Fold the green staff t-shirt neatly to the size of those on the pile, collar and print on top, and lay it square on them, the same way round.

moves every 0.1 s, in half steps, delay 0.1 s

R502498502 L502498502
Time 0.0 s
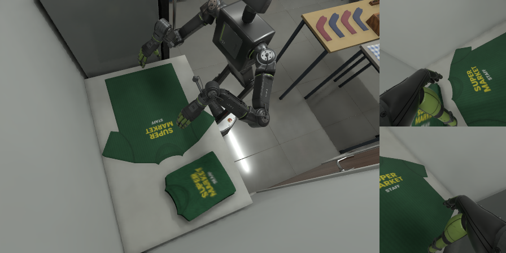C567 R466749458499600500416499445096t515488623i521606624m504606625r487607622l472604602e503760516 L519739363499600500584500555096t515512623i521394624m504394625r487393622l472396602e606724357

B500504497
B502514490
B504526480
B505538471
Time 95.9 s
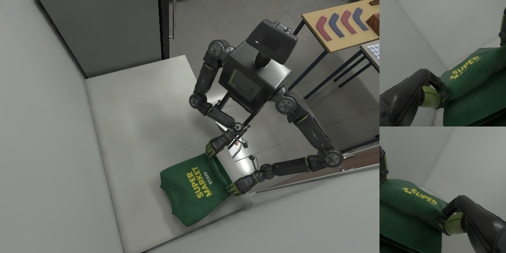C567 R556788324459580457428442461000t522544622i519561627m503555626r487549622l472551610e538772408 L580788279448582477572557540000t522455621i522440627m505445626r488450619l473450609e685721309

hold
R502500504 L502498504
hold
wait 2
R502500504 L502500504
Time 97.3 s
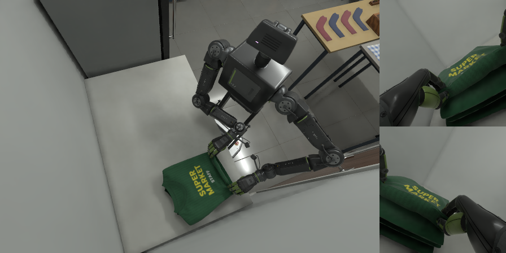C567 R559791326458581458428443461000t522544622i519561627m503555626r487549622l472551610e542774410 L584791281448582478572557539000t522455621i522440627m505445626r488450619l473450609e686720310

hold
Rt498523488i501479492m502494496r500504501l499505501 Lt498479489i498522491m499506496r499495501l498495501
Rt495497500i502500498m501511500r499519502l497517502 Lt495505500i499500498m499489500r499482503l496482503
Rt493471503i501518499m501526500r499528501l499529501 Lt493531503i499484499m499475500r499471503l499470501
Rt493463503i500523499m500522500r500529499l500525500 Lt494537503i499479499r500471501l501473499
Rt496467500i500523499m500517499r501517498l501516499 Lt497531502i500476499m500483500l502483498
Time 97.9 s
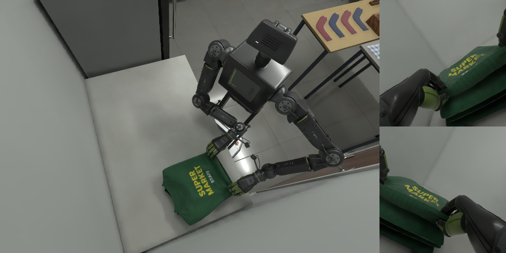C567 R559791326458581458428443461041t516521625i521576626m504577626r486577623l470578611e542774410 L584791281448582478572557539039t516480625i521427626m504423626r487422623l470422611e686720310

Rt499486499i500510499m500509499r501509498l502510498 Lt499513500i500488499m500491500l502490498
R500500502i500502500m500505500 Lt499507499r500498499
hold
Rt500501500i500499500
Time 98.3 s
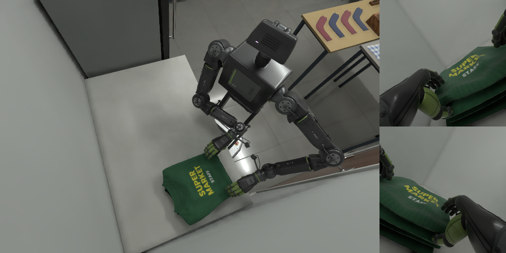C567 R559791326459581458428443461064t515507624i521586626m504586625r487586621l472588610e542774410 L584791281448582478572557540062t515492624i521415625m504415626r487414621l472412609e686720310

Lt500502500
L498498504
Lt500501501
Rt500501500
Lt501499500
Lt501499500
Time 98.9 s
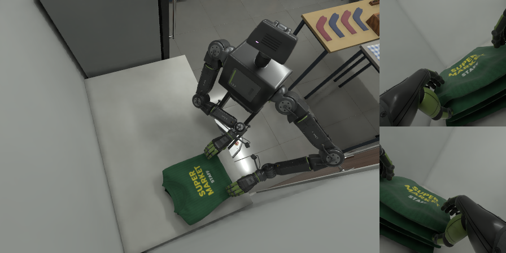C567 R559791326458581458428443461062t515508624i521585625m504586626r487586621l472588609e542774410 L584791281448582478572557540063t515493624i521415625m504415626r487414621l472412609e686720310

R502496504 L500496504
hold
hold
Lt500499500
hold
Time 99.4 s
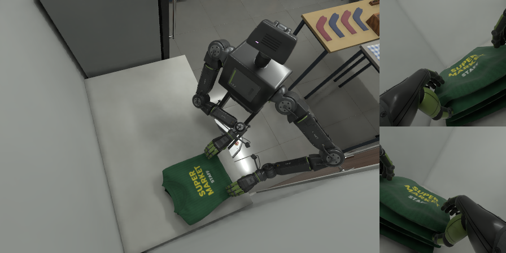C567 R560791326458581458428443461062t515508624i521585625m504586626r487586621l472588609e543774410 L584791281448582478572557539063t515492624i521415625m504415626r487414621l472412609e686720310

R502496504 L502494504
R505492506500500498500 L507492505500498498500
R509490507 L509490507
R509490507500500498500 L507488507500500498500
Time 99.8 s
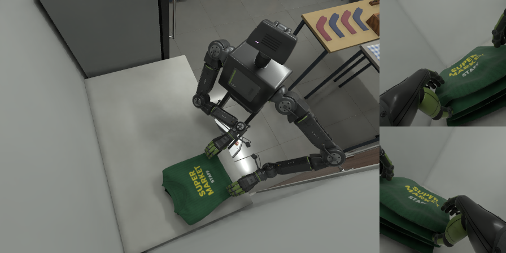C567 R561790327459581458428443461062t515508624i521585625m504586626r487586621l472588609e543775410 L585790282449583477572556540062t515492624i521415625m504415626r487414621l472412609e687719310

R505486508502500496500 L507486507502500496500
R501480508505500493500 L505480506504500496500
R501476510507500491500 L505476506503500494500
R501474510507500489500 L505474508503500492500
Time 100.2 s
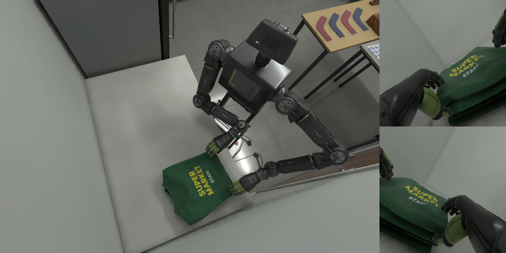C567 R562786329464585461424449459062t515508624i521585625m504586626r487586621l472588609e543774410 L587786283452586480575552542062t515492624i521415625m504415626r487414621l472412609e689715311

R497472510509502487500 L507470509503500492500
R493468509509502487500 L507468509505500491500
R481468508509500487500e483488488 L501466508505500489500
R466470505509500487500e464480482 L491466507505500489500
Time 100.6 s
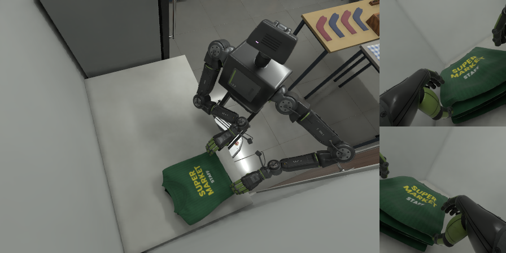C567 R560780330472590467420459456062t515508624i521585625m504586626r487586621l472588609e542773408 L588781284458589482578545543062t515492624i521415625m504415626r487414621l472412609e691709313

R460470504509502487500e458476482 L482464504505500489500
R460470504509502487500e464478486 L482466504507500489500
R460468504509500487500e477486494 L482464504507500489500
R458468504509500487500e490498501 L482462504507500487500
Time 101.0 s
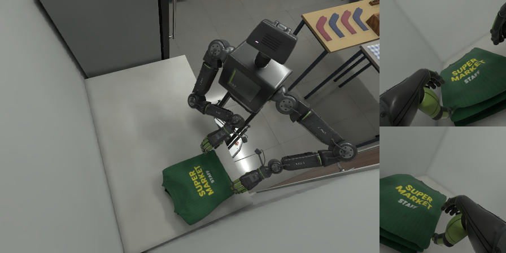C567 R551773331482595474416472454062t515508624i521585625m504586626r487586621l472588609e534769406 L584773285466593487581536546062t515492624i521415625m504415626r487414621l472412609e691708312

R454468507509500487500e498504504 L481462506507502487500
R449470511509498491500e495504507 L475466507507502487500
R449474513508498495500e491500507 L470470503505500489500
R451476513506498495500e493500507 L466474502505500489500
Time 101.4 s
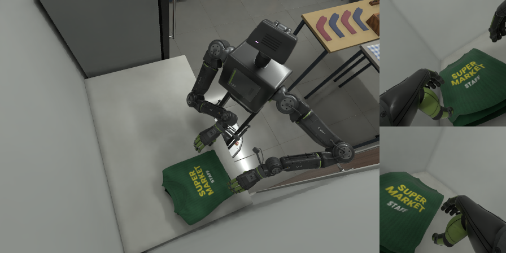C567 R541768332489597480415480451062t515508624i521585625m504586626r487586621l472588609e532770407 L580767285474596491584527546062t515492624i521415625m504415626r487414621l472412609e687712309

R453476511506498495500e496502504 L466474500505500489500
R453478511506498495500e500502502 L468474501505500489500
R455478513506498497500e506502499 L472474501505500491500
R459478512506498497500e510502495 L472476503505500491500
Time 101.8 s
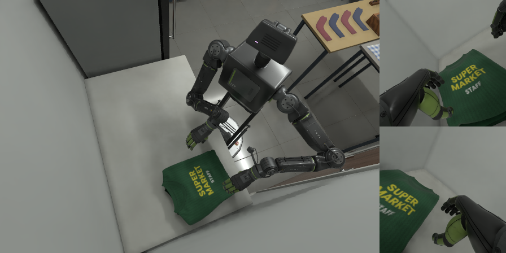C567 R531763335492598484415485449062t515508624i521585625m504586626r487586621l472588609e532770408 L573761285481598496586518547062t515492624i521415625m504415626r487414621l472412609e679717304

R463480510506498495500e511500493 L474478503503500492500
R467482509506498497500e513500491 L476480500503500494500
R469484509504498498500e513500491 L478482500503500494500
R473486509504498498500e513498491 L480484502501500494500
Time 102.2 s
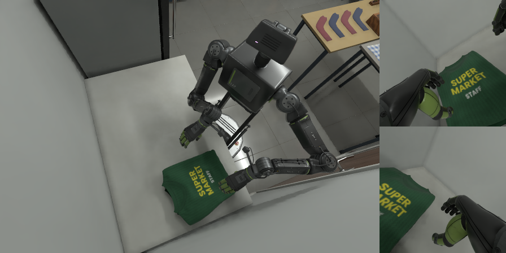C567 R522760337496599488416490447062t515508624i521585625m504586626r487586621l472588609e535770407 L567757285488599499587511548062t515492624i521415625m504415626r487414621l472412609e671720300

R479486506e511496491 L484486502502500496500
R488492505e508498495
hold
R502498504500500500500
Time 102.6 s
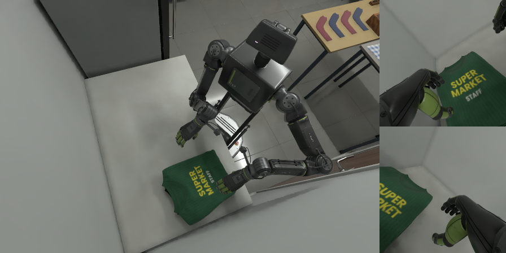C567 R520758337496599489416491446062t515508624i521585625m504586626r487586621l472588609e537770406 L566756285489599500587510548062t515492624i521415625m504415626r487414621l472412609e668721299

hold
Lt513513500i500491500m500489500r500489500l500492497
Lt515518499
Lt515524495i500492500m500492499
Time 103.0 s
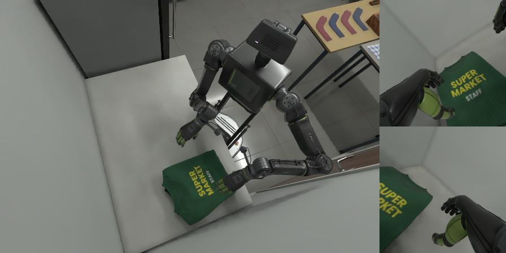C567 R520758337496599490416491446062t515508624i521585625m504586626r487586621l472588609e537770406 L566756285489599500587510548081t526503625i521408626m504406626r487406622l472406607e668721299

Lt514523491
Lt514519490
Lt515511491
Lt517506492
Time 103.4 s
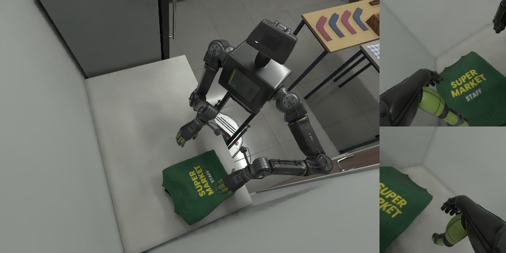C567 R520758337496599490416491446062t515508624i521585625m504586626r487586621l472588609e537770406 L566756285489599500587510548096t547527614i521404626m504404625r487403621l472404606e668721299

Lt516503493
Lt514501493
Lt516502490
Lt514502491
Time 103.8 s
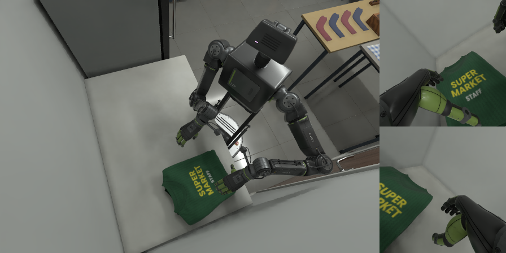C567 R520758337496599490416491446062t515508624i521585625m504586626r487586621l472588609e537770406 L566756285489599500587510548096t565527606i521404626m504404625r487403621l472404606e668721299

Lt510499494
Lt511499492
R498498502t500492500i500508500m500507500r500508500l500506498 L498498502500498500500t511500491
R496500498t500488500i500512500m500512500r500512500l500510497e490498499 L496498500498492500500
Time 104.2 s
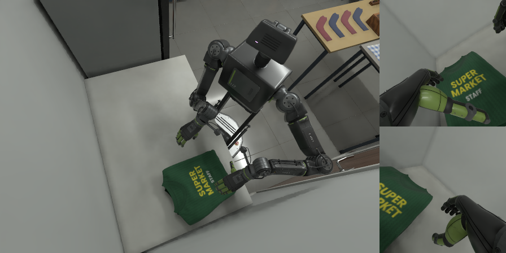C567 R520758337496599490416491446066t515507624i521588625m504587626r487588622l472589609e537770406 L566756285489599500587510548096t581524596i521404626m504404625r487403621l472404606e668721299

R492502497500502498500e484496502 L494500497498486500500t509498494
R490504497l500504498e484494502 L492502497498484500500t510497492
R487504495498502498500e482496504 L491504495498482500500t510498490
R487506493498502498500e482496504 L489504495498480502500t511500486
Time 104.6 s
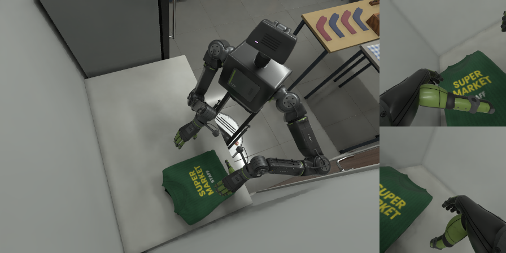C567 R518760335497599489415492447086t515496624i521597625m504598626r487598621l473595607e533769406 L564757283489599498581511558096t594519588i521404626m504404625r487403621l472404606e665723298

R487506493498502498500e482494502 L489502493498478502500t510498487
R487506493498502498500e482494502 L489504493498478502500t509496488
R485508493500502496500e484494502 L487504491498476502500t509495488
R483508492500502496500e484492502 L487504491498474500500t507495490
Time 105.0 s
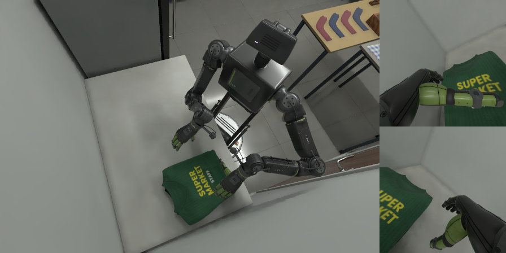C567 R515762333499599489414493449086t515496624i521597625m504598626r487598621l473595607e529768407 L561759280487599495569512572095t606514572i521404626m504404625r487403621l472404606e661725297

R483508490498504498500e482492504 L485506491498472500500t506496490
R483508492498504498500e482492504 L485506490498472502500t507495488
R483508492498502496500e486494501 L485506490498472502500t505495490
R481508490498502496500e490496499 L485506490496470500500t505495488
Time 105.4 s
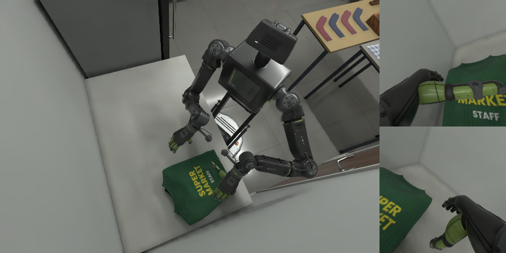C567 R511764330501599488413495451086t515496624i521597625m504598626r487598621l473595607e525766408 L558761277488599491549514586087t616507556i521404626m504404625r487403621l473403606e653729296

R481510490498504496500 L485506490496468500500t505495486l500499500e455514497
R481508488 L483506490498468502500t504495488e455510497
R481510488498502498500 L483506488498468502500t504494487l500499500
R481510490498504496500e492494499 L485506488496468502500t503494488
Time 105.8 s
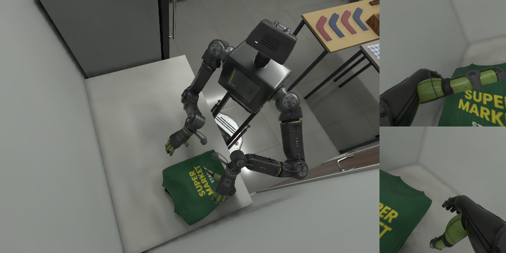C567 R507767327503599486412497453086t515496624i521597625m504598626r487598621l473595607e525766407 L554763273489599487526515595077t622496541i521404626m504404625r487403621l472404606e643732296

R481510490498504496500e486490499 L482508486496468500500
R481510488498504496500e482488500 L476514480498468500500t500502494
R481510488e484488498 L471516475498468500500
R481508490500502498500e484488500 L473518471496468500500
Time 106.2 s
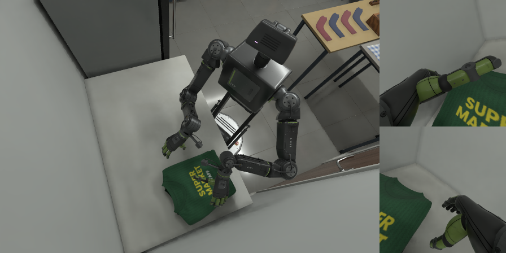C567 R502770323506599485411499455086t515496624i521597625m504598626r487598621l473595607e521764407 L549766268493598483501517599076t623496534i521404626m504404625r487403621l472403606e631735297

R481508490498502496500e484488500 L473518473496468498500
R483510490498504496500e486490499 L473516475498470498500
R487512493e488492499 L473514475498470500500
R496514496e488494503 L475514474496472500500
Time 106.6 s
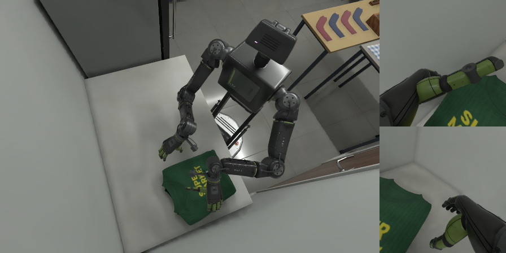C567 R499772321507599485410500457086t515496624i521597625m504598626r487598621l473595607e518761407 L544770262497598481481518597077t623496533i521404626m504404625r487403621l472403606e617736300

R500518498e491496507 L477516476496474500500
R502518498e493498507 L478514478498474500500
R504518500e492500505 L478512478498474500500
R504516500 L480512480496478500500
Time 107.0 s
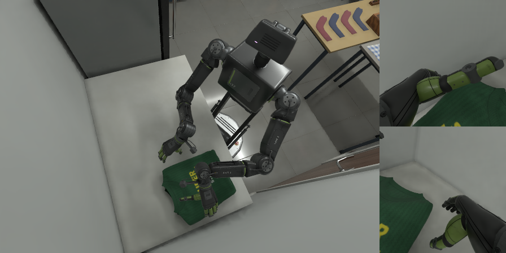C567 R500776320507599485410500457086t515496624i521597625m504598626r487598621l473595607e516761409 L539774256502598480462519591077t623496533i521404626m504404625r487403621l472403606e604735304

R502516500 L486514483496482500500
R504514500 L494520484498488500500
R504512500 L501530488500494500500
R504510500 L507532489
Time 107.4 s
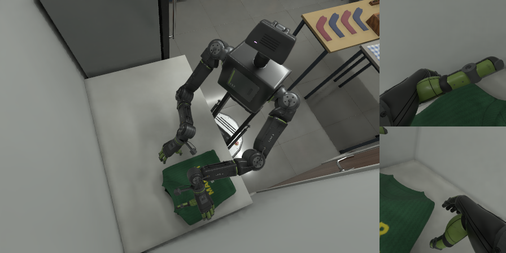C567 R500780319507599485410500457086t515496624i521597625m504598626r487598621l473595607e517762409 L537781252504598480453520586077t623496533i521404626m504404625r487403621l472403606e597735308

R502508500 L507528493
L506514497
R500500502
hold
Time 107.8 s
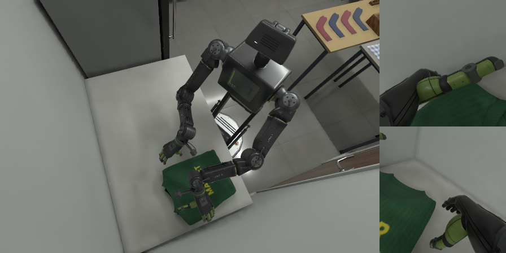C567 R500782319507599485410500457086t515496624i521597625m504598626r487598621l473595607e517763410 L538784251504598480453520586077t623496533i521404626m504404625r487403621l472403606e597736309

hold
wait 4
R502504502 L502504502
R502512500 L502512500
R502520500 L502518500
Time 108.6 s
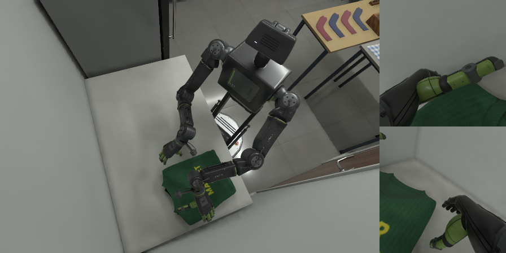C567 R500784318507599485410500457086t515496624i521597625m504598626r487598621l473595607e518763410 L538786250504598479453520586077t623496533i521404626m504404625r487403621l472403606e597737309

R504524500 L504520502
R504524498 L502520504
R504522498 L500520504
R504520498 L500518504
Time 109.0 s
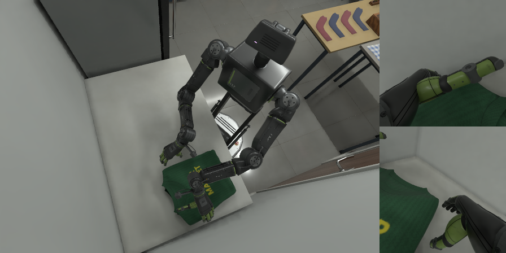C567 R501789318507599485410500457086t515496624i521597625m504598626r487598621l473595607e519765410 L538791250504598480453520586077t623496533i521404626m504404625r487403621l472403606e596739311

R504516498 L500514504
R504508498 L500508504
R504504498 L501502506
R506502495 L499500508
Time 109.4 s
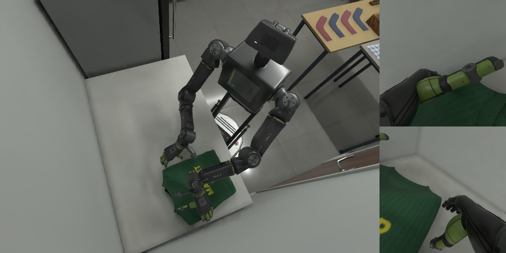C567 R501792316507599485410500457086t515496624i521597625m504598626r487598621l473595607e520765410 L538793251504598480453520586077t623496533i521404626m504404625r487403621l472403606e595740312

R505502493 L499502510
R505502493 L497502510
R505502493 L497502510
R505504493 L497504510
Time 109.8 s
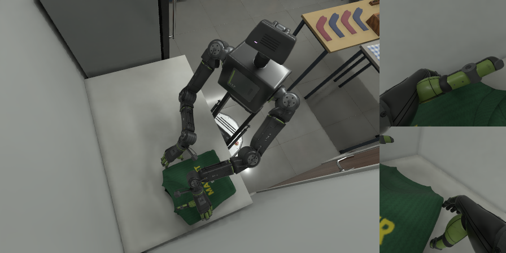C567 R503793314507599485410500457086t515496624i521597625m504598626r487598621l473595607e522765409 L537794252504598479453520586077t623496533i521404626m504404625r487403621l472403606e595740313

R507504491 L497504512
R507502491 L495502513
R507500491 L495502513
R507500491 L497502512
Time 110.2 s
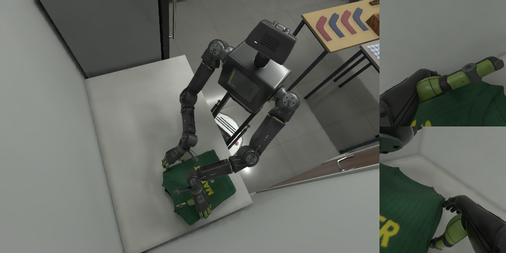C567 R504794312507599485410500457086t515496624i521597625m504598626r487598621l473595607e523764407 L536796254504598479453520586077t623496533i521404626m504404625r487403621l472403606e594741314

R507502491 L497500512
R505502491 L497500510
R505500493 L497500510
R506500495 L497500510
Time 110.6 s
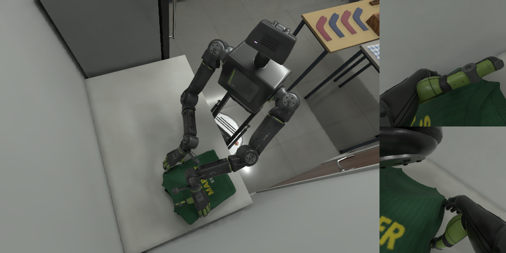C567 R505794310507599485410500457086t515496624i520597625m504598626r487598621l473595607e524764405 L535796256504598479453520586077t623496533i521404626m504404625r487403621l472403606e593741315

R506500495i501500500 L499500508
hold
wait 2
Rt501500501
R502500500498500498500 L500496504
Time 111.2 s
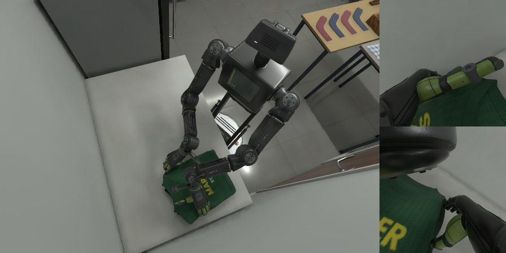C567 R505794309507599484410500457086t514496624i520597625m504598626r487598621l473595607e524763404 L534797257504598479453520586077t623496533i521404626m504403625r487403621l472403606e593742315

R504500498496500498500i502500501 L499496506502500502500
R506500497494500497500 L499496506504500504500
R506500495494498497500t501502500i501497500r500494500l500499501 L501496506504500504500
R506500495494498497500t501508501i501494500m500498500 L501496506504500504500
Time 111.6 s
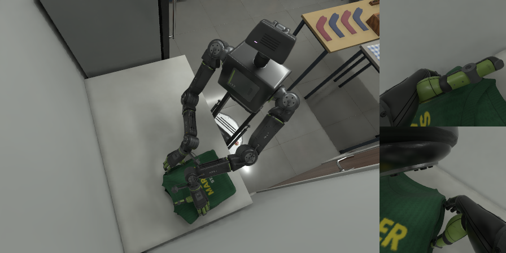C567 R505794309508598481409500458086t514497625i520598626m504598626r487597621l473595607e525764405 L534796258502598481453518586077t623496533i521404625m504403625r487403621l472403606e593742315

R506500495494500497500t501515502i500491501m500496500 L499496506504500504500
R506502495496500496500t502516501i501491501m500495500 L499496506504500502500
R506502497496500496500t502508501i501494501m500497500r500499500l500499501 L499496506504500502500
R504504500t503501500i501498500m500499500r500498500 L500496504
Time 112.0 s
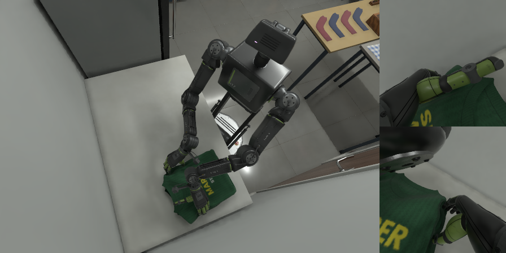C567 R506794308510597477410499457069t512508626i520591626m504593626r487592621l473593608e525765405 L533796259500599485453514587077t623496533i521404625m504403625r487403621l472403606e593741314

Rt503497500r500497500l500497501
R501506506t503496499m500501500 L504500498
R499504510502500500500t503495499i500501500 L506500495498500498500
R495504515e489498509 L507498493
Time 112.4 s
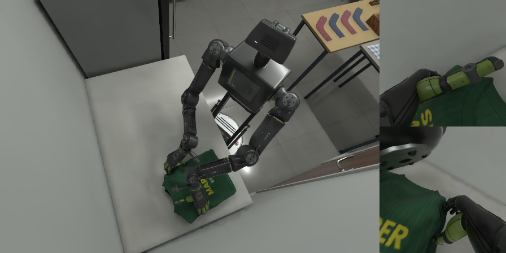C567 R506794308511597477410500457072t514505625i521591626m504593626r487589621l473588609e525765406 L534796258501599485453514587077t623496533i521404625m504403625r487403621l472403606e594741314

R494504519502500500500r500499500l499502500 L507498491498500498500
R490500521502500502500t500498500 L509498489496500498500
R490500523504500502500t500498500 L509498489
R490498523 L509498489496500498500
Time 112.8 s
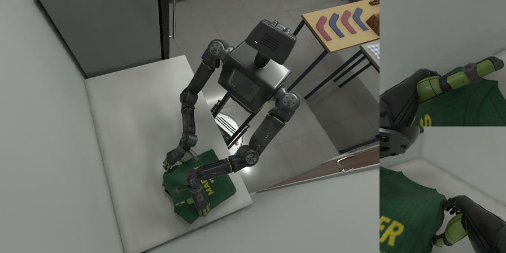C567 R504795312510597479410500457077t515501625i520592626m504594626r487588621l472590609e523766409 L535796255502598483453516587077t623496533i521404626m504403625r487403621l472403606e594741314

R490498521502500502500 L509498487
R490498521t500496499i501506499m500504499r500510500l500508497 L509498489496500498500
R492498519502500500500 L509498491
R493498515502500500500m500503500 L507498493498500498500
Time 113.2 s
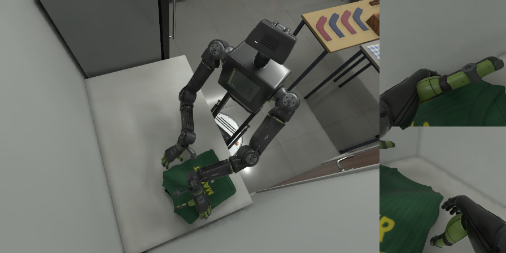C567 R502795316509598480410500457084t515498624i521596625m504597625r487596622l472596607e521767412 L537797252503598480453519586077t623496533i521404626m504403625r487403621l472403606e594741314

R493496513502500502500i500501500l500502499 L505498493
L504496498498500500500
L502496502
hold
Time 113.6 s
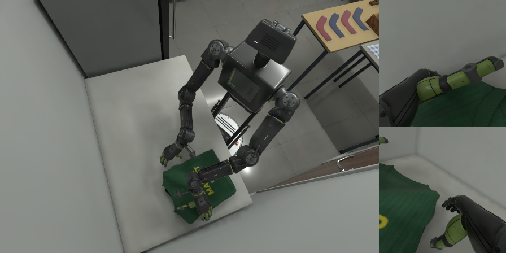C567 R501795318509598481410500457086t515497624i521597625m504598625r487598621l472597606e520767413 L537797251504598479453520586077t623496533i521404626m504403625r487403621l472403606e594741314

hold
hold
L502486502
L504472502
L504462500e505482485
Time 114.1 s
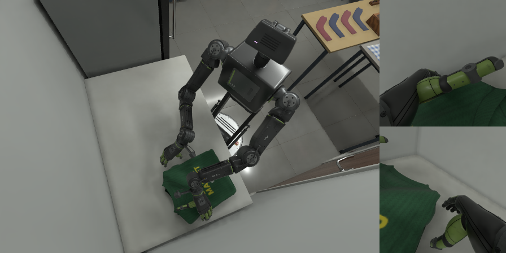C567 R501795318509598481410500457086t515497624i521597625m504598625r487598621l472597606e520767413 L537795251504598479453520586077t623496533i521404626m504403625r487403621l472403606e595740313

L502456500
L502454502
L502456504
L500462504
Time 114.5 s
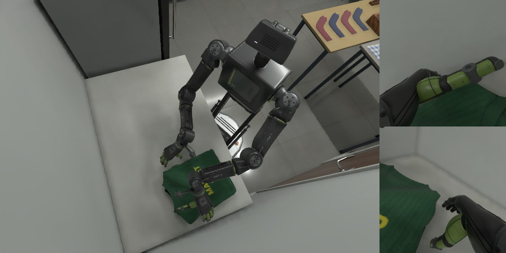C567 R501795318509598481410500457086t515497624i521597625m504598625r487598621l472597606e520767413 L538786251503598479453520586077t623496533i521404626m504403625r487403621l472403606e597737309

L502470502
L502482502
hold
hold
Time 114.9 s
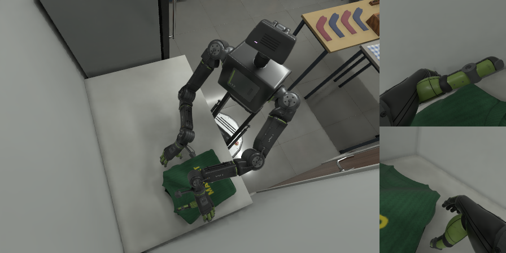C567 R501795318509598481410500457086t515497624i521597625m504598625r487598621l472597606e520767413 L538781251504598479453520586077t623496533i521404626m504403625r487403621l472403606e598735308

hold
L507490509500506500500t490510533i500511500m500512500r500513500l501503502
L514482517502512500500t468515561
L520478518502514500500t440512572i500510499m500512500r500512500l501506503
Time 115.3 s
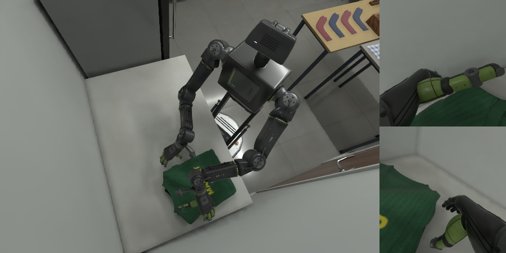C567 R501795318509598481410500457086t515497624i521597625m504598625r487598621l472597606e520767413 L539779252503598479457520588078t612506568i521413626m504413625r487413621l472406607e601736306

L522478520502516502500t416499556i500510500m500510500l501509502
L522476522502518502500t424489530i500505500m500505500r500505500l500509501
L523472524502520500500i500505500m500504500r500505500
L525470526504522500500t482488501m500502500l501504500
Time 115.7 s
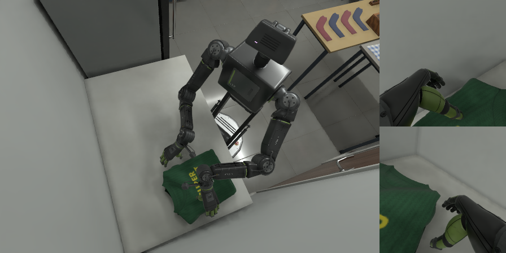C567 R501795318509598481410500457086t515497624i521597625m504598625r487598621l472597606e520767413 L544774256499598480469519593065t519502625i521421625m504421625r487421621l471417609e613737302

L527470527504524500500t496491499l501504500
L524474522502526500500t499490499e550486481
L520478518502526500500t500488500e547488485
L518482514502526500500i500505500m500503500e543492490
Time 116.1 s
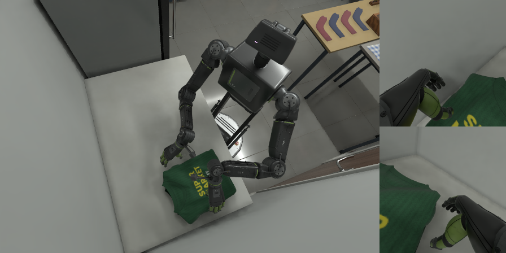C567 R501795318509598481410500457086t515497624i521597625m504598625r487598621l472597606e520767413 L549769261496598482488517598051t515489624i521423625m504423625r487423622l472421609e624736298

L515484512502528500500t500495500i501500500m500501500
L513484511502530500500t500490499i500504500m500502500
L515484510502530498500t500499500i500498500m500498500
L515484512502530498500i500498500
